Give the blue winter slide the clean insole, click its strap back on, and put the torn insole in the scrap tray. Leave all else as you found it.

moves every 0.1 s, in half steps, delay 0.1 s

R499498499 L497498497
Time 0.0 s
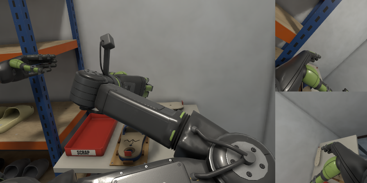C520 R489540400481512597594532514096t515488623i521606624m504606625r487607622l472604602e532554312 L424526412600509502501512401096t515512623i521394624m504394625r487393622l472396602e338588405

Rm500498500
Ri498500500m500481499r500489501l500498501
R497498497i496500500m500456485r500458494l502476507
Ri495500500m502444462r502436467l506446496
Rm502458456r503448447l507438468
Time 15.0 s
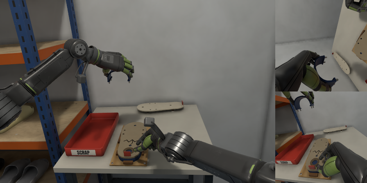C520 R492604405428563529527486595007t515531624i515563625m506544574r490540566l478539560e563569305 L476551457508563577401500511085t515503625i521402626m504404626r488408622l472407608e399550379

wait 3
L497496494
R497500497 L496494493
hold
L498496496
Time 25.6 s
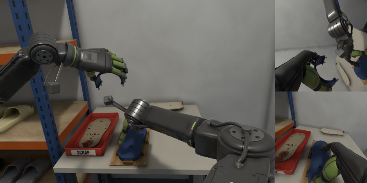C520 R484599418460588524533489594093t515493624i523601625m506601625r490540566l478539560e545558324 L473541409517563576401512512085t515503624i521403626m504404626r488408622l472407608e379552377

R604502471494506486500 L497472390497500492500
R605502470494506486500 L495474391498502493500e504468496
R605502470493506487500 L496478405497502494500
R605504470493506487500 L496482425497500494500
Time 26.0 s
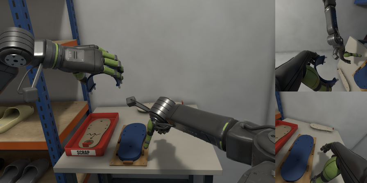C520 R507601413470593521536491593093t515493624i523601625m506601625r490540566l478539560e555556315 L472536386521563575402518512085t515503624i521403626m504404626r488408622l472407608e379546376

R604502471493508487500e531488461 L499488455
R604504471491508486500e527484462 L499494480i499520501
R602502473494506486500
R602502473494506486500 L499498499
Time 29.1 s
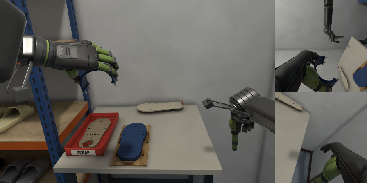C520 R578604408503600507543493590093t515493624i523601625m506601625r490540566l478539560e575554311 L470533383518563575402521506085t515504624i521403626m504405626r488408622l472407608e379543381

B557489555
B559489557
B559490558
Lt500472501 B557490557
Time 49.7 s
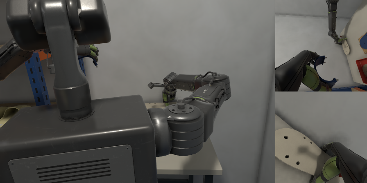C520 R531618516499600508500492600096t515489623i523605624m506605625r490540566l478539560e564560419 L445534443486563576408521466085t515504624i521403626m504405625r488408622l472407608e364542401

R498494496489502500500m500495500
R497492497490500499500t500500501i500500501m500495500
R498492496493500499500m500495500 Lt503472501i500520502m499508501
Rt500502501i500498501m500501500
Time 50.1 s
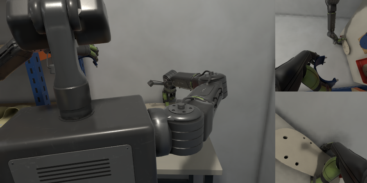C520 R531617516500600501501499600092t515493624i523602625m506599625r490540566l478539560e562559421 L445534443486564576408521466085t515504624i521403626m504405625r488408622l472407608e364542401

Rt500513502i500493501m500498500r500500499l500500499
R499494499t500522502i500490501m500494500r500500497l501500497
R500490497t501526501i500486502m500489500
R498482493i499486502m500488500r500500497l501501497
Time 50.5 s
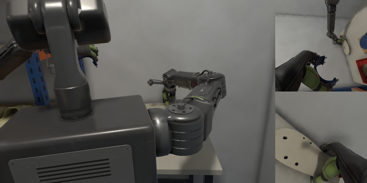C520 R531616516500600499501501600090t514495625i524601625m506599625r490540565l478539559e561559421 L445534443486563576408521466085t516504624i521404626m503406626r488408622l472407608e364542401

R498474487r500500497l501501497 Lt500471500i500519501
R496464477
R496456463r500500497l500500498
R494452456r500500497l500500498
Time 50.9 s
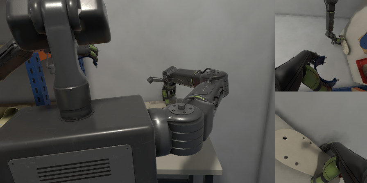C520 R531612513500600499501501600088t515496624i524601625m506599625r490540561l479540555e564557420 L445534443486564576408521466085t516504624i521404626m503406626r488408622l472407608e364542401

R494454453
R496464463r500501498l500501498
R495476476
R495488487
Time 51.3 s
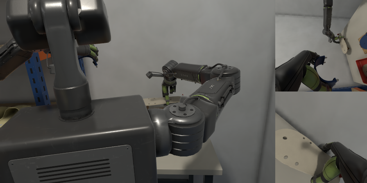C520 R530603505500600500501500600088t515496624i524601625m506599625r490540558l479540553e571552415 L445533443486563576408521466085t515504624i521404626m503406626r488408622l472407608e364542401

Rr499501499l500501499
hold
hold
Rr500501499
B496504495
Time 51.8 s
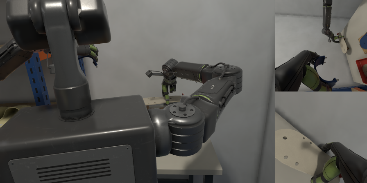C520 R530602503500600499501501600088t515496624i524601625m506599625r490541557l478541551e571552414 L445534443486564576408521466085t515504624i521404626m503406626r488408622l472407608e364542401

Lt500471500m500507499 B489512487
B482521477
B475529469
B469537462
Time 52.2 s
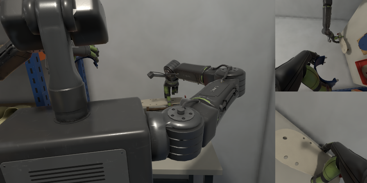C520 R532602497500600499504501600088t515496624i524601625m506599625r490542556l478542551e570552406 L445534440489564576407520469085t515504624i521404626m504405626r488408622l472407608e362542400

B464543456
R499496499 B461547451
B458550447
B458551446
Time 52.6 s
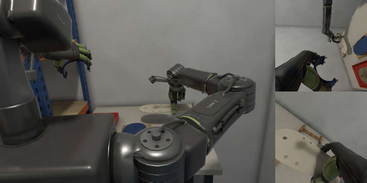C520 R535602474500600499515501599088t515496624i524601625m506599625r490542556l478542551e562552376 L442533427497563577404521479085t514504624i521404626m504405626r488408622l472407608e355542397

B459550447
B460549449
B462545453
B466540457
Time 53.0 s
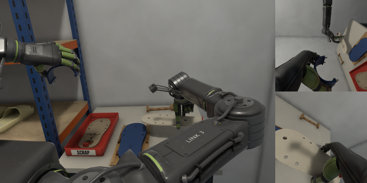C520 R536601438500600499533501595088t515496624i524601625m506599625r490542556l478542551e546552340 L436533408511563577402521497085t514504624i521404626m504405626r488408622l472407608e346543395

B471534463
B477527471
B484519481
B492509490
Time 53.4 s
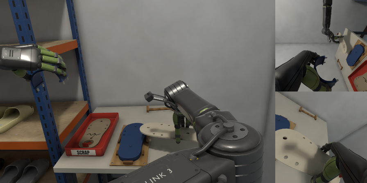C520 R533601417500600500542501591088t515496624i524601625m506599625r490542556l478542551e532552317 L430533397519563575402521507085t514504624i521404626m504405626r488408622l472407608e339543394

hold
hold
hold
hold
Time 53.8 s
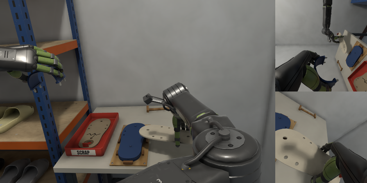C520 R532602412500600499545501589088t515496624i524601625m506599625r490542556l478542551e530552314 L429534395521564574403521510085t514504624i521404626m504405626r488408622l472407608e338543394

hold
hold
hold
hold
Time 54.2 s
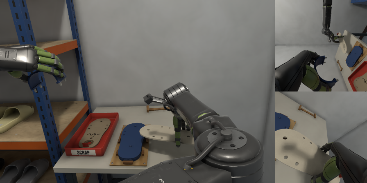C520 R532601412500600499545501590088t515496624i524601625m506599625r490542556l478542551e530552314 L429533395521563574403521510085t514504624i521404626m504405626r488408622l472407608e338542394

hold
hold
R490496502500506500500
R480496503501512499500
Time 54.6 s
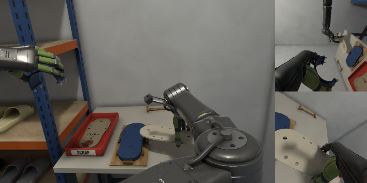C520 R532602412500600499545501589088t515496624i524601625m506599625r490542556l478542551e530552314 L429534395521564574403521510085t514504624i521404626m504405626r488408622l472407608e338542394

R468496508501520499500
R458496513501528499500
R451496514501532499500 Lt502471500i499519501
R448498514501534499500
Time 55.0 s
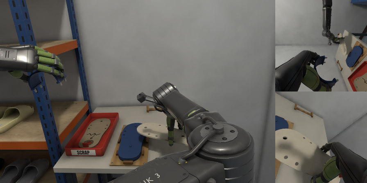C520 R526601414500600500557500582088t515496624i524601625m506599625r490542556l478542551e528551318 L429534395521563574403521510085t514504624i521404626m504405626r488408622l472407608e338542394

R448498514501534499500
R448496514503536497500
R450496516503536497500
R448498514501534499500
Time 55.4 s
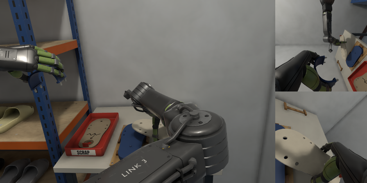C520 R516601417502600501576498565088t515496624i524601625m506599625r490542556l478542551e522549327 L429534395521564574403521510085t515504624i520403626m503405625r488408622l472407608e338542394

R448498514501534499500
R448498514501536499500
R450498516501536499500
R450498516501534499500
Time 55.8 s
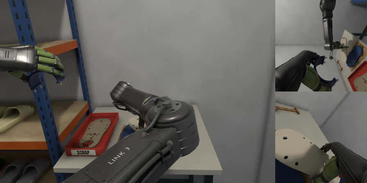C520 R505601421503600502590496542088t515496624i524601625m506599625r490542556l478542551e512548338 L429534395521563574403521510085t515504624i520403626m503405625r488408622l472407608e338542394

R450496516501534499500t501522501r500501499
R448498514501536499500
R451504514501534499500
R452512513501532499500
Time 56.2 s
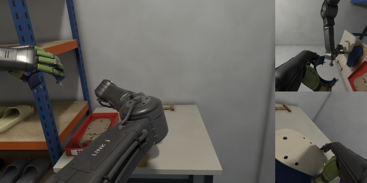C520 R494602425505600501598495517088t515496624i524600625m506598625r490543556l478542551e498549349 L429534395521563574403521510085t515504624i520403626m503405625r488408622l472407608e338542394

R458522510501528499500
R465530508501524499500
R476528505501518499500
R484518502501512499500
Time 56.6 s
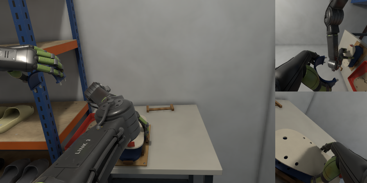C520 R485606428506600501600494495088t515496624i524600625m506598625r490543556l478542551e483554356 L429534395521563574403521510085t515504624i520403626m503405625r488408622l472407608e338542394

R493508499
R499500499
hold
hold
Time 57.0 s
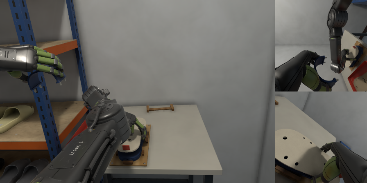C520 R483609428507600501599493490088t515496624i524600625m506598625r490543556l478542551e479556358 L429534395521563574403521510085t515504624i520403626m503405625r488408622l472407608e338542394

hold
hold
R503498497
R506498497
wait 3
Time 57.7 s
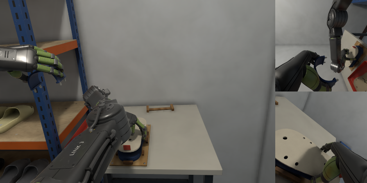C520 R484609428507600501599493490088t515496624i524600625m506598625r490543556l478542551e479556358 L429534395521564574403521510085t515504624i520403626m503405625r488408622l472407608e338542394

R500502497501500501500
R500508500502500504500
R500514500502500507500
R499518501503498506500
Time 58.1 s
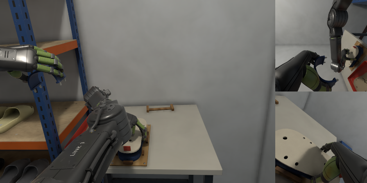C520 R483611429505600501599495490088t515496624i524600625m506598625r490543556l478542551e480556357 L429534395521563574403521510085t515504624i520403626m503405625r488408622l472407608e338542394

R500520500502498504500 Lt500472500m501508500
R500518497
R500510497
R500504497
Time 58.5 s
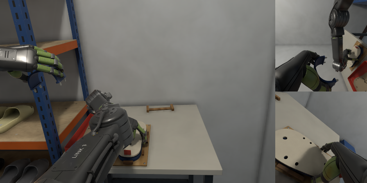C520 R483615429502600502600498491088t515496624i524600625m506598625r490543556l478542551e480559357 L429534395521564574403521510085t514504624i521403626m504405626r488408622l472407608e338542394

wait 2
Rt500517502i500490502m500492501 Lt502464499i499523501m500510500
Rt500506501i500497501m500497501 Lt504443491i499535499m500516499
Rt500499500i500501500m500501500 Lt505436487i499539498m500519499
Rt500497500i500503500m500503500 Lt506436485i499541497m500520498r500501500l501501500
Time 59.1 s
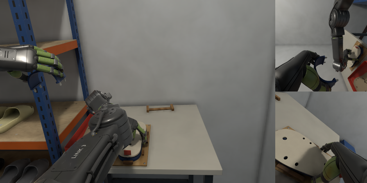C520 R483615429503600502600498491090t514495624i524601625m506599625r490543556l478542551e480559357 L429534395521563574403521510084t514503624i521403626m504405626r488408622l472407608e338542394

Rt500496500i500505499m500505500 Lt506436485
Rt501493499i500505499m500508500r500498504l500500503
Rt501495499i500502499m500507500r500499504l500499503 Li500542497r500501500
Rt500498499m500503500r500498507l501498506
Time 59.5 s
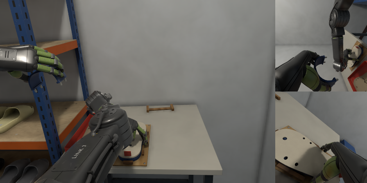C520 R483616429502600502600498491096t515489623i524607624m506606625r490542558l478541552e480559357 L429534395521564574403521510083t515502624i520403626m504405626r488409622l473408608e338542394

Rl500499503
Rt500501500r500500504l500500503
Rm500499500r500500502l500500502
Ri500504499r500500502 L503498500
L503496500
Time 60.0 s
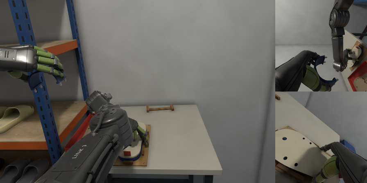C520 R483616429502600502600498491096t515488623i524603625m506607625r490541564l478540557e480559357 L429534395521563574403521510083t514502624i521403626m504405626r488409622l473408608e338542394

Rr500500502l500500501 L503496500
Ri500501500 L503496500
Ri500499500 L506498500
Rl501499501 L506498500
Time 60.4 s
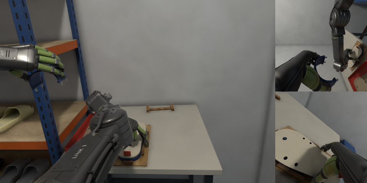C520 R483616429502600502600498491096t515488623i524607624m506607625r490541566l478540559e480559357 L429533396521564574403521510083t514502624i521403626m504405626r488409622l473408608e339542394

R501496499
R501492499 L503498500
R500482497i500504499 L503496500
R501470496 L503496500
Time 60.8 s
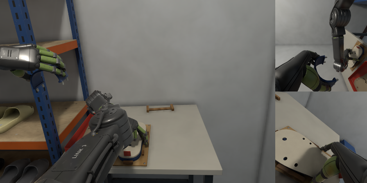C520 R483615429502600502600498491096t515488623i523602625m506607625r490541566l479539560e480559357 L430533396521563574403521510083t514502624i521403626m504405626r488409622l473408608e339542394

R505464494501498501500 L504496498
R510462490504494501500t500509502i500495501m500495500 L506498500500500503500
R522468482507486504500i500494501 L509502503
R535476475510478507500i500496500m500495500 L513510507
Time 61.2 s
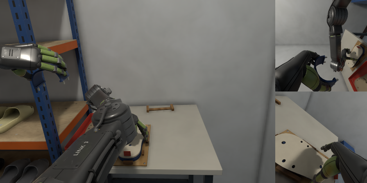C520 R484608428502600504600498493096t515489623i523603625m506606625r490541566l479539560e484555356 L431533397521564574403520510083t514502624i521403626m504405626r488409622l473408608e340542394

R546482466514472508500i501502499m500495500 L526530519500500503500
R548482463516470509500i501504498m500495500 L539550531
R550484462516468509500i501504498 L548564540500500506500t507437485i498543496m500521498
R546484463516468509500t500501500i500505498m500497500r500500499 L549572544500500506500
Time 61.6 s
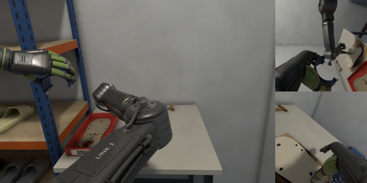C520 R493604423495599513599503512085t515497625i523595627m506599625r490541566l479539560e505551345 L436540402519564574402519510083t514502624i521403626m504405626r488409622l473408608e343546395

R547484462516468509500t500522502i499494501m500488500r500500497l500501498 L552574547500500506500
R546486463517468508500t500499499i500504498m501500500r500499500l500501500 L552572547500500506500
R547484462517468508500m500503500l500500501 L554570548500500506500
R546486463514468508500i501509497r500500501l500499501 L557568548500500506500
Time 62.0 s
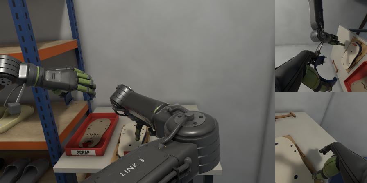C520 R502601415484596523593506536066t515509627i523590628m506590625r490540565l479540559e523551326 L447556412516566574401514509083t517502625i520403625m503405626r488409622l473408608e350555397

R540486469513472507500i501506498 L557566548499500507500
R532490475511478505500i501505498 L557568551
R517492485507488504500t500502500i500506498m500499500 L555568552499500504500t503437485m501520498
R505496494t501524501i500498501m500488500r500500499l500501498 L553568552500500506500
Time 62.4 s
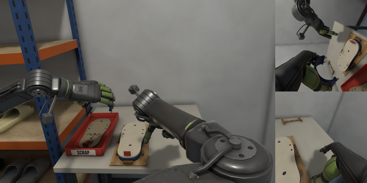C520 R511599409474592528583506555084t515497624i523595627m506597625r490540566l479539560e532554310 L460571423513567573401509509083t517502625i520403625m503405626r488409622l473408608e359562397

R499496499500498500500t500499500i500505498m501500500r500500501l500501500 L552566549500500506500
Ri501504498m500503500r500500501 L552562547500500506500t502437485
Rt499487499i500503498 L547554541499500504500
Ri500499499 L542548537500500503500e551506487
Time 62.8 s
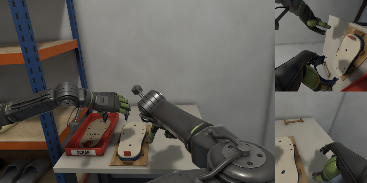C520 R512598408473592529582506557079t515502625i523597626m507594625r490540566l478540559e533554308 L472586434509568573400504509083t517502625i520403625m503405626r488409622l473408608e371567395

Rl501499500 L535542533500500503500
L532538530500500503500
L529536527500500503500
L528532523e546498483
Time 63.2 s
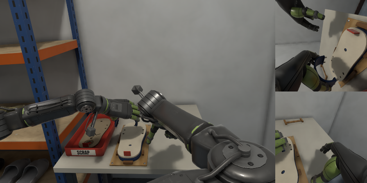C520 R512598408473592529582506557085t515497624i523596625m506597625r490540566l479539560e533554308 L481597442507569572400501508083t515502625i520403625m503405626r488409622l473408608e381569392

L522524518499500501500t503437485e539490485
L513512512e525490488
L503504506
hold
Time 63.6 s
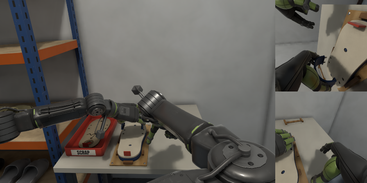C520 R512598408473592529582506557085t515497624i523596625m506597625r490540566l479539560e533554308 L486603446505569572400499508083t514502624i520403626m503405626r488409622l473408608e389568389

hold
hold
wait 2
R496498499
hold
